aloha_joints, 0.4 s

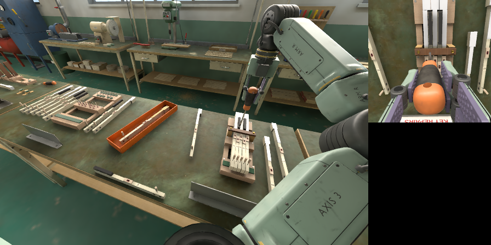R joints 45 112 -74 72 -72 111 34, 777 -58 261, 0 0 -100, -1 -100 0, 32. Torso joints 601. Base. Camera 235 29 539, 71 26 -66, 34 -94 0
[0.794, 1.960, -1.283, 1.255, -1.263, 1.945, 0.593, 0.26, 0.601, 0.000, 0.000, 0.000]

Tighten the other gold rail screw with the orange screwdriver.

[0.814, 1.940, -1.255, 1.237, -1.297, 1.974, -0.341, 0.18, 0.601, 0.000, 0.000, 0.000]
